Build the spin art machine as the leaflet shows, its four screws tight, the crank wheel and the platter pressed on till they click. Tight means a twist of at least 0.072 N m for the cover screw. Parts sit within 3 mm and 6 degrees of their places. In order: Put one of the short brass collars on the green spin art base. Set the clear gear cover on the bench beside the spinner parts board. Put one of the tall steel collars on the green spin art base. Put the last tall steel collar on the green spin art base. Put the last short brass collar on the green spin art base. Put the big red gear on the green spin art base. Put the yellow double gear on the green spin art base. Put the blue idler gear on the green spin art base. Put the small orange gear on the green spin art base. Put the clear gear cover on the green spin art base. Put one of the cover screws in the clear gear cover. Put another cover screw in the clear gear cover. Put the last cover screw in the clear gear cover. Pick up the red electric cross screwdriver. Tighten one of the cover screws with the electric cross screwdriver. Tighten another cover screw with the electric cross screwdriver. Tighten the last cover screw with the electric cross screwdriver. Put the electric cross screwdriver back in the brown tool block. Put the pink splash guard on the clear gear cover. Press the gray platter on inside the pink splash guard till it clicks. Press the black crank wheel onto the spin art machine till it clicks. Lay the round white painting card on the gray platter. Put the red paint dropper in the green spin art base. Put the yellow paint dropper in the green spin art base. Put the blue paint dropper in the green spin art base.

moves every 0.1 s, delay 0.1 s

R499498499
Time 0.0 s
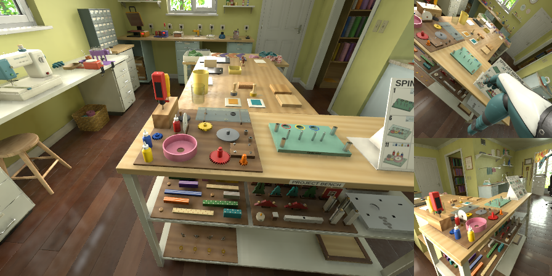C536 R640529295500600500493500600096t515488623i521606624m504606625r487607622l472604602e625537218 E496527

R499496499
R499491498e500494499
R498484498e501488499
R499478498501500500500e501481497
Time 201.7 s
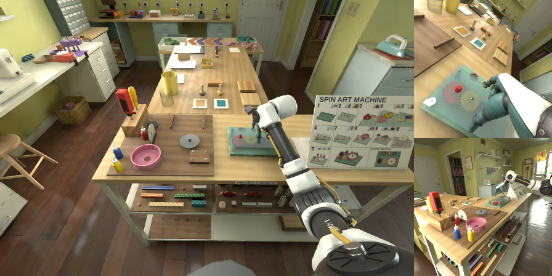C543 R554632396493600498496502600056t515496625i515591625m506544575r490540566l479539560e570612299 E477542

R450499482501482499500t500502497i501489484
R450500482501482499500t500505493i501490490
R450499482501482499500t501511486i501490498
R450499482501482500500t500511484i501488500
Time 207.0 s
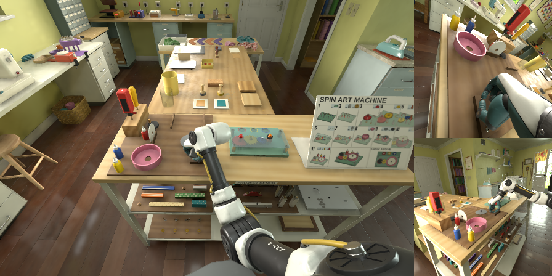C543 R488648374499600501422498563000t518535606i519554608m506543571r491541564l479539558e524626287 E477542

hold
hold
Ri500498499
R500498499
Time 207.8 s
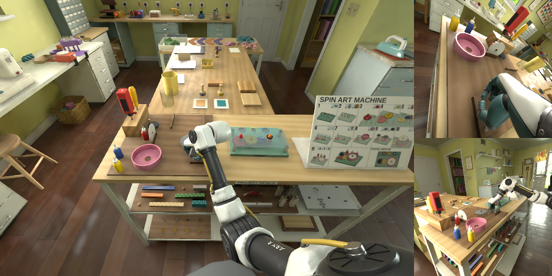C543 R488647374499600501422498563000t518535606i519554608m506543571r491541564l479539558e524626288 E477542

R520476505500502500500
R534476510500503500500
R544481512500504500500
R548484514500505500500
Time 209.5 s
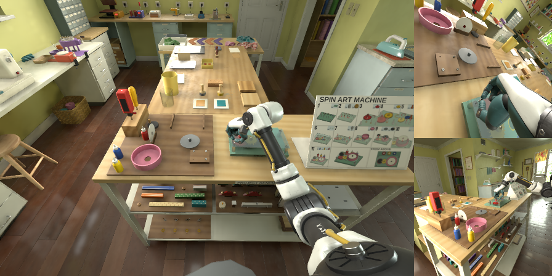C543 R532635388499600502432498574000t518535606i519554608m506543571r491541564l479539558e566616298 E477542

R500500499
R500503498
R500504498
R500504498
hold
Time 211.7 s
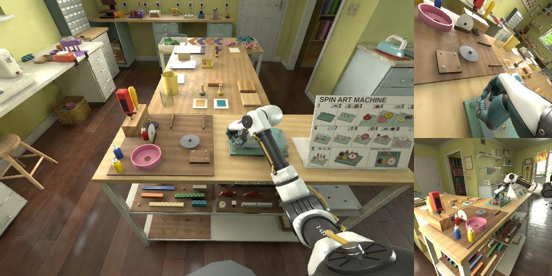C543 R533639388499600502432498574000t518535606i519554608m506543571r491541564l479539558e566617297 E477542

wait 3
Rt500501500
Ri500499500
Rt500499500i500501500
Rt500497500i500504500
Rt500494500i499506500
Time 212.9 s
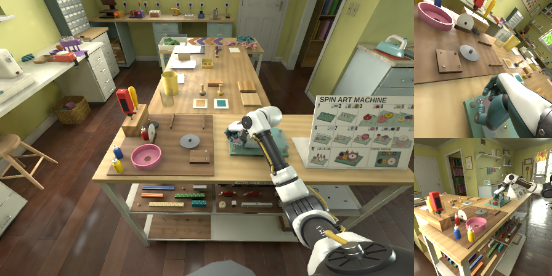C543 R532640388499600502432498574011t517528607i518564608m506543573r491541565l479539559e565617296 E477542

hold
hold
R492487495
R483479491
R469487485
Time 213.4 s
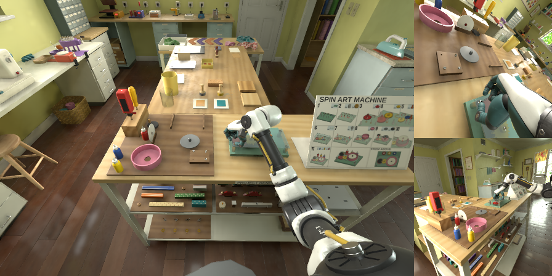C543 R530637387499600502432498574009t517530606i518564608m506543574r491541566l479539559e565617296 E477542

R458504481
R453513478
R453514478
R460512481
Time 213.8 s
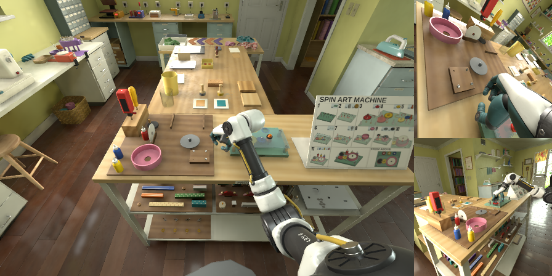C543 R514639379499600502432498574009t517530606i518564608m506543574r491541566l479539559e551623293 E477542

R467510484
R478506489
R487502493
R495500497
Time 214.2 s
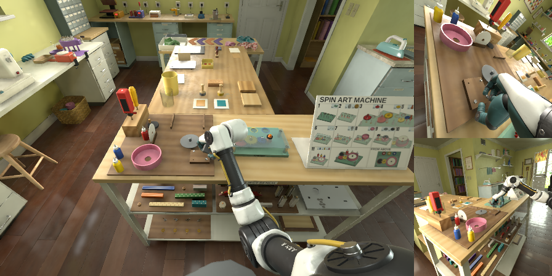C543 R502643374499600502432498574009t517530606i518564608m506543574r491541566l479539559e537628287 E477542

hold
hold
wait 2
R500504498
R500510498
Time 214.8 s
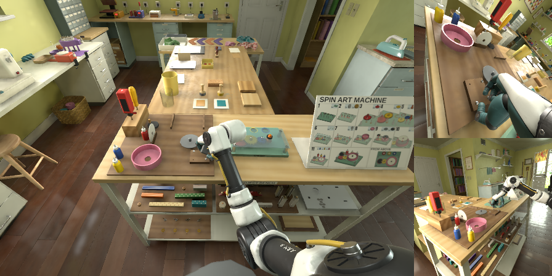C543 R501644374499600502432498574009t517530606i518564608m506543574r491541566l479539559e535628286 E477542

R500512498
R500509498
hold
R499500499
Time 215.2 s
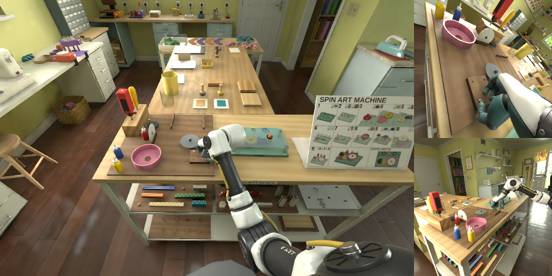C543 R501648374499600502432498574009t517530606i518564608m506543574r491541566l479539559e536629284 E477542

hold
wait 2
R499499499
R499501499
hold
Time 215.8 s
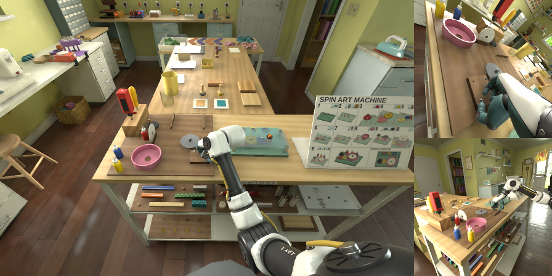C543 R501649374499600502432498574009t517530606i518564608m506543574r491541566l479539559e536629284 E477542

hold
hold
Rt500504500i500495500
hold
Rt500504500i500495500
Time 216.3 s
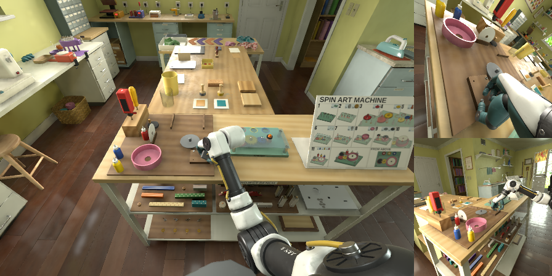C543 R501650374499600502432498574006t517531607i518562608m506543574r491541566l479539559e536629284 E477542

Ri501495500
Rt500502500i501495500
Rt500502500i501495500
Rt500498500i500495500
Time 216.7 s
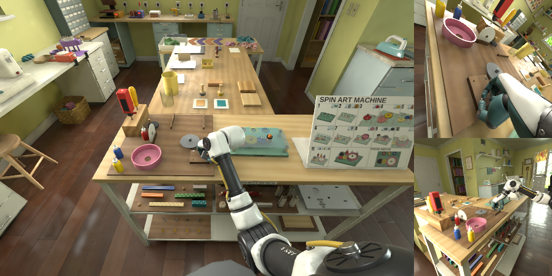C543 R501649374499600502432498574000t517535607i519556608m506543574r491541566l479539559e535629284 E477542

Rt500499499i500499499
Rt500500499m500500499r499500499l500500499
Rt500503499i500500499m500500498
Rt500502500i500499500r500500498l500500498
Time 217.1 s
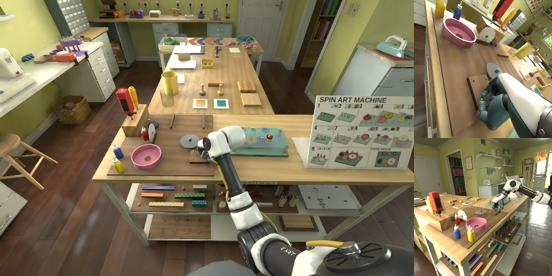C543 R501649374499600502432498574000t517534606i519554607m506543574r490541565l478539559e536629284 E477542

Rm500500498
hold
hold
hold
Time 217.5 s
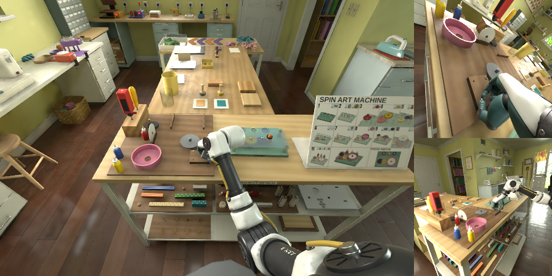C543 R501649374499600502432498574000t517534607i519554608m507543572r490541564l478539557e536629284 E477542

hold
R500499499
hold
hold
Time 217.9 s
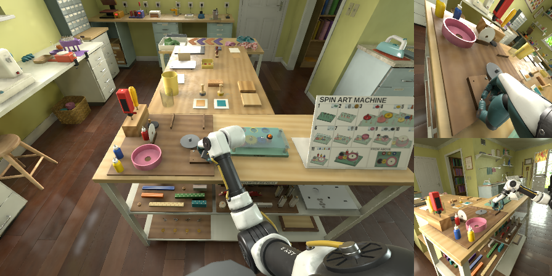C543 R501649374499600502432498574000t517534607i519554608m507543571r490541564l478539557e536629284 E477542

R500497498
R500495499
R499493499
R499493499i500498499
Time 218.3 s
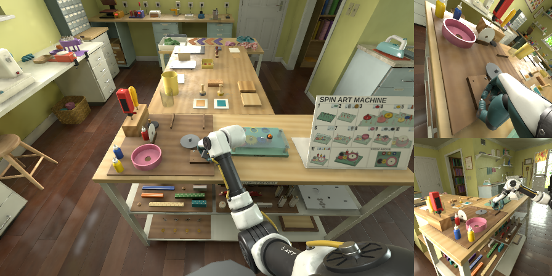C543 R502649374499600502432498574000t517535606i519554608m507543571r490541564l478539557e536629284 E477542

hold
Rt500502499
hold
hold
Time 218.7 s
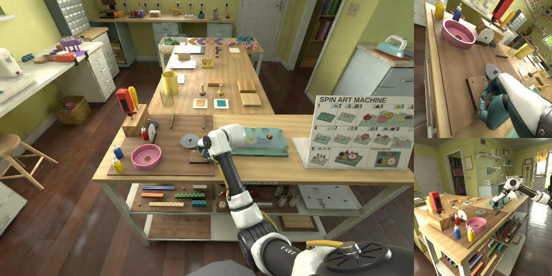C543 R501648374499600502432498574000t517534607i519554608m507543571r490541564l478539557e536629285 E477542

R507485508
R515474519
R524474531
R530482537
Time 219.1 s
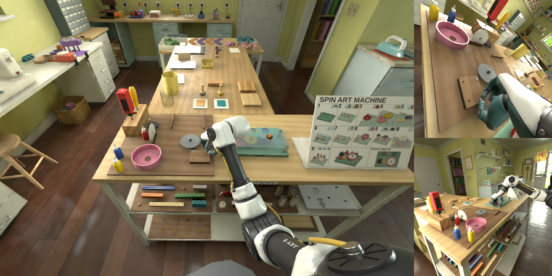C543 R506641379499600502432498574000t517534607i519554608m507543571r490541564l478539557e539626290 E477542

R534484541
R534484541
R533484541
R532484540
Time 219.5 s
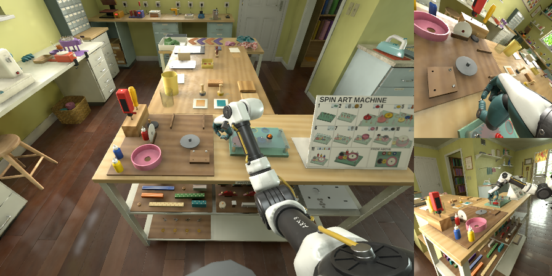C543 R520636396499600501432498573000t517534607i519554608m507543571r490541564l478539557e547616304 E477542

R532485540
R530489536
R519501522
R508512508
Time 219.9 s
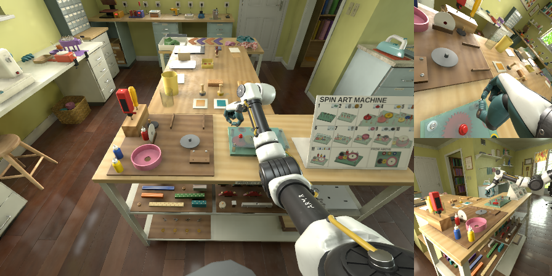C543 R533631412499600501432498574000t517534607i519554608m507543571r490541564l478539557e549600316 E477542

R500512499
hold
R498499498
hold
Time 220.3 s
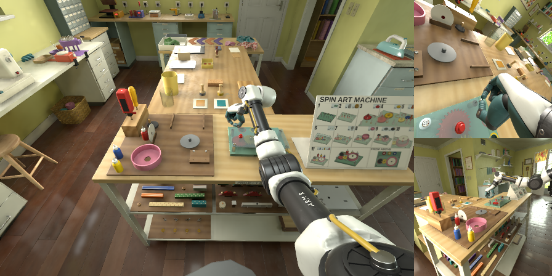C543 R534635413499600502432498574000t517534607i519554608m507543571r490541564l478539557e549599317 E477542

hold
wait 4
R499497498
hold
hold
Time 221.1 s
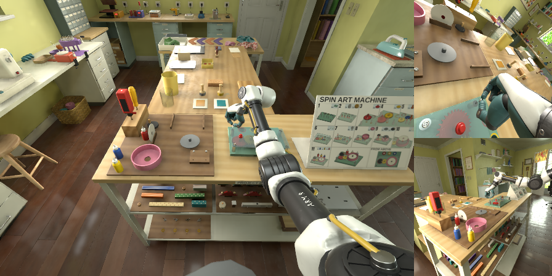C543 R533635413499600502432498574000t517534607i519554608m507543571r490541564l478539557e549599317 E477542

hold
R500501498
R500503498
R500505498
R500504499
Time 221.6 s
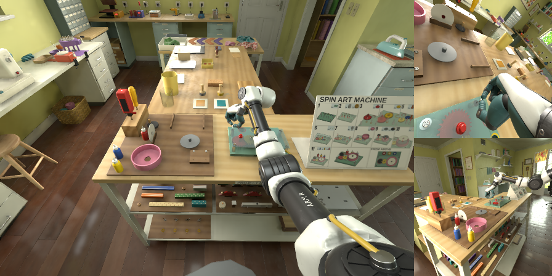C543 R534636413499600502432498574000t517534607i519554608m507543571r490541564l478539557e549599317 E477542

hold
hold
R499498498500500500500
hold
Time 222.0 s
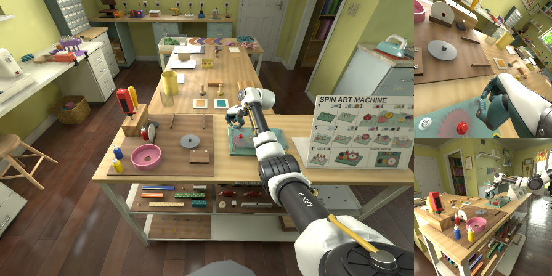C543 R534638413499600502432498574000t517534607i519554608m507543571r490541564l478539557e549599317 E477542

hold
R499500498
R499501498
R499503498
R500502498
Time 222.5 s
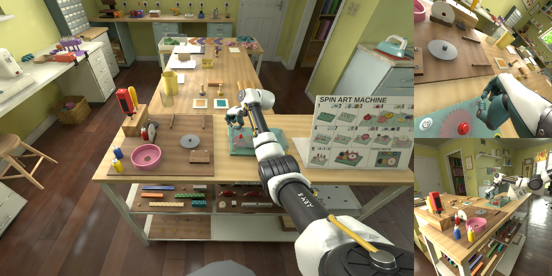C543 R533639413499600502432498574000t517534607i519554608m507543571r490541564l478539557e549600317 E477542

R500501498i500499500
hold
R499499499
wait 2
Rt500501500
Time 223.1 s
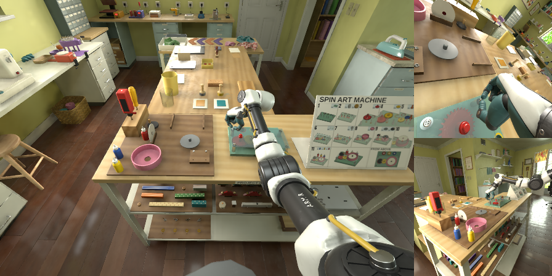C543 R534640413499600502432498574000t517534606i519553608m507543571r490541564l478539557e549600317 E477542

Rt500500499i500499500
Rt500498500i500502500
Rt500495500i499505500
Rt500492501i499511500m500500501r500500501l500500501
Rt500494501i499509500m500500502
Rt501500500r500500502l500500502
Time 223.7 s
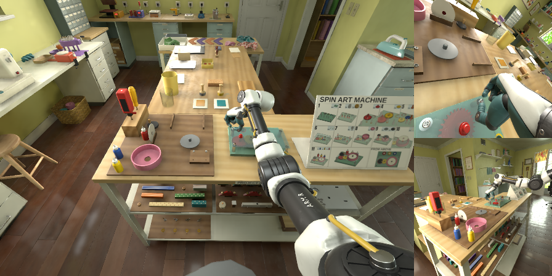C543 R533640413499600502432498574009t517528607i518561608m507543572r490541564l478539558e549600317 E477542

Rt500503500m500500502l501500501
hold
hold
R494486493
R486477487
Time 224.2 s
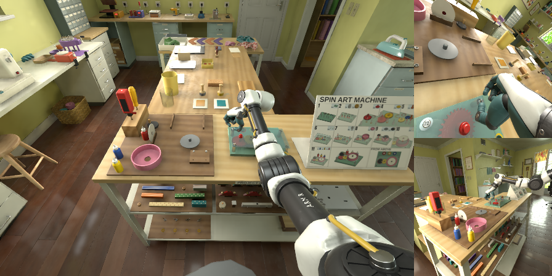C543 R533640413499600501432498574009t517530607i518564608m507543574r490541566l479539559e549600317 E477542

R475485477
R467502469
R462511465
R461511465
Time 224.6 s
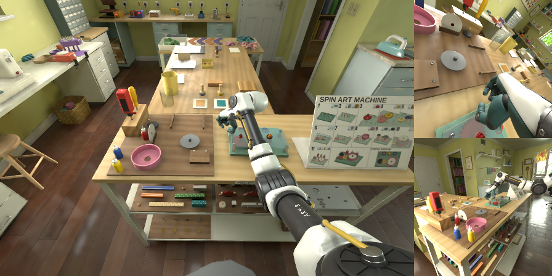C543 R522636403499600502432498574009t517530607i518564608m507543574r490541566l479539559e548608311 E477542

R461511465
R463511466
R469509472
R476506478
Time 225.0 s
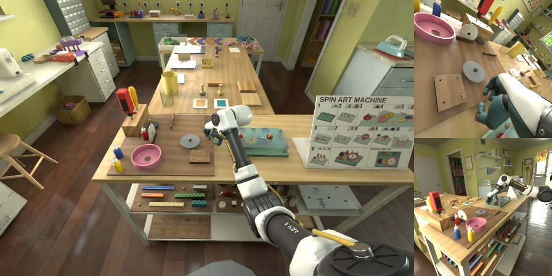C543 R507642390499600502432498574009t517530607i518564608m507543574r490541566l479539559e540619300 E477542

R485503486
R492502491
R496499496
hold
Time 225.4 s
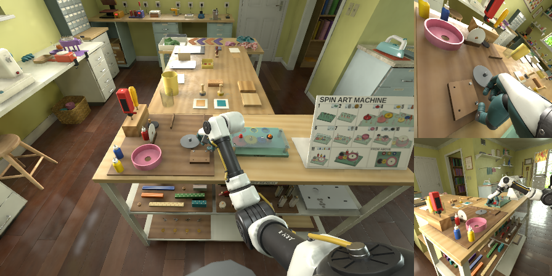C543 R502643385499600502432498574009t517530607i518564608m507543574r490541566l479539559e535623295 E477542

hold
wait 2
R501505499
R501511499
R501513498
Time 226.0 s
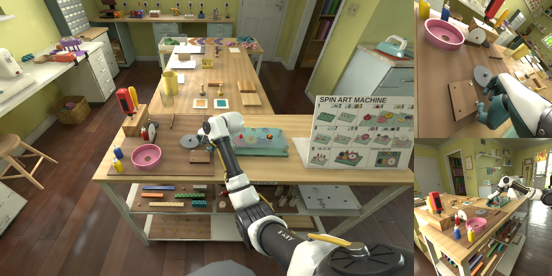C543 R501644385499600502432498574009t517530607i518564608m507543574r490541566l479539559e534623295 E477542

R500508498
R499504499
R499500499
hold
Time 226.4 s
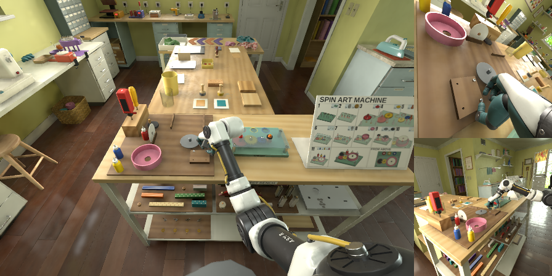C543 R502649385499600502432498574009t517530607i518564608m507543574r490541566l479539559e535624293 E477542

hold
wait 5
R500500499
R500501499
hold
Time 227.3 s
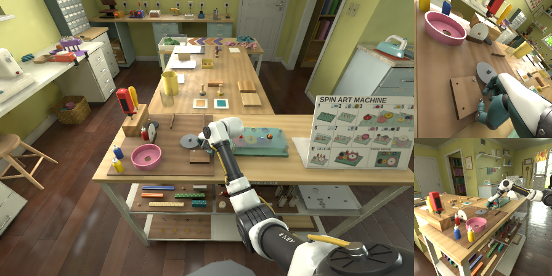C543 R502649385499600502432498574009t517530607i518564608m507543574r490541566l479539559e535624293 E477542

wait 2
Rt500504500i500495500
hold
Rt500504500i500495500
Ri501495500
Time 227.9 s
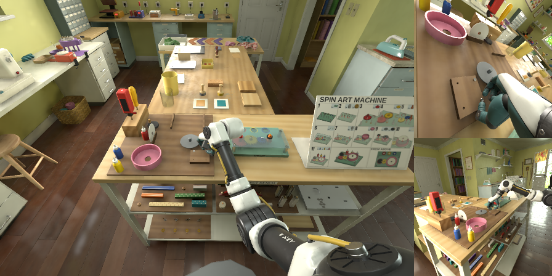C543 R502650385499600502432498574004t517532607i518561608m507543574r490541566l479539559e535624293 E477542

Ri501495500
Rt501498500i501495500
Rt500497500i500495500
Rt500500499i500499499m500500499
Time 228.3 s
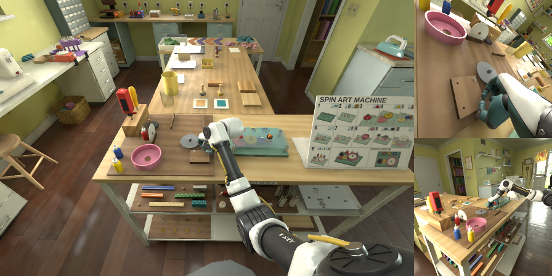C543 R502650385499600502432498574000t517534607i519555608m507543574r490541566l479539559e535624293 E477542

Ri500501499r500500499l500500499
Rt500503499i500500499m500500498r500500498
hold
Rl500500499
